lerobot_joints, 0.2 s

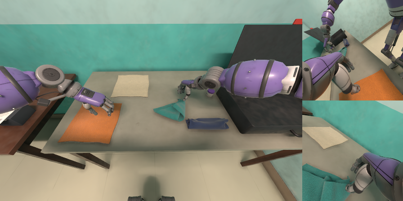R joints 118 48 -118 93 67 -31 49, 586 -186 82, -4 13 -99, 97 24 -1, 45, tips 15 17 125, 21 77 125, 4 77 125, -12 77 122. L joints 104 70 -92 104 119 -60 -68, 429 231 123, 0 -2 -100, 0 100 -2, 50, tips 15 -15 124, 21 -79 125, 4 -79 125, -13 -80 122. Torso joints 439. Base. Head 0 49. Camera 161 0 520, 66 0 -75, 0 -100 0
{"right_j1.pos": 117.5, "right_j2.pos": 48.5, "right_j3.pos": -117.6, "right_j4.pos": 92.8, "right_j5.pos": 67.5, "right_j6.pos": -30.9, "right_j7.pos": 48.6, "right_grip.pos": 47, "right_thumb_x.pos": 15.0, "right_thumb_y.pos": 16.9, "right_thumb_z.pos": 124.5, "right_index_x.pos": 21.0, "right_index_y.pos": 76.8, "right_index_z.pos": 125.5, "right_middle_x.pos": 3.9, "right_middle_y.pos": 76.7, "right_middle_z.pos": 125.3, "right_ring_x.pos": -12.5, "right_ring_y.pos": 77.0, "right_ring_z.pos": 121.6, "left_j1.pos": 104.1, "left_j2.pos": 69.7, "left_j3.pos": -92.3, "left_j4.pos": 103.8, "left_j5.pos": 118.8, "left_j6.pos": -59.9, "left_j7.pos": -68.5, "left_grip.pos": 52, "left_thumb_x.pos": 15.0, "left_thumb_y.pos": -14.6, "left_thumb_z.pos": 124.2, "left_index_x.pos": 21.0, "left_index_y.pos": -79.2, "left_index_z.pos": 125.3, "left_middle_x.pos": 4.1, "left_middle_y.pos": -79.4, "left_middle_z.pos": 125.4, "left_ring_x.pos": -12.6, "left_ring_y.pos": -79.6, "left_ring_z.pos": 122.0, "t1.pos": 439.2, "forward.pos": 0.0, "left.pos": 0.0, "turn_left.pos": 0.0, "pan.pos": 0.1, "tilt.pos": 48.8}

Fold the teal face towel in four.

{"right_j1.pos": 121.6, "right_j2.pos": 46.9, "right_j3.pos": -120.6, "right_j4.pos": 92.2, "right_j5.pos": 78.5, "right_j6.pos": -30.6, "right_j7.pos": 34.1, "right_grip.pos": 47, "right_thumb_x.pos": 15.3, "right_thumb_y.pos": 16.9, "right_thumb_z.pos": 124.8, "right_index_x.pos": 21.0, "right_index_y.pos": 77.0, "right_index_z.pos": 125.5, "right_middle_x.pos": 3.9, "right_middle_y.pos": 76.7, "right_middle_z.pos": 125.2, "right_ring_x.pos": -12.5, "right_ring_y.pos": 77.1, "right_ring_z.pos": 121.6, "left_j1.pos": 104.5, "left_j2.pos": 69.9, "left_j3.pos": -92.1, "left_j4.pos": 104.0, "left_j5.pos": 118.8, "left_j6.pos": -60.1, "left_j7.pos": -68.2, "left_grip.pos": 52, "left_thumb_x.pos": 15.0, "left_thumb_y.pos": -14.4, "left_thumb_z.pos": 124.2, "left_index_x.pos": 20.9, "left_index_y.pos": -79.3, "left_index_z.pos": 125.3, "left_middle_x.pos": 4.1, "left_middle_y.pos": -79.0, "left_middle_z.pos": 125.4, "left_ring_x.pos": -12.6, "left_ring_y.pos": -79.8, "left_ring_z.pos": 122.1, "t1.pos": 437.0, "forward.pos": -0.1, "left.pos": -0.1, "turn_left.pos": 0.0, "pan.pos": 0.1, "tilt.pos": 48.8}
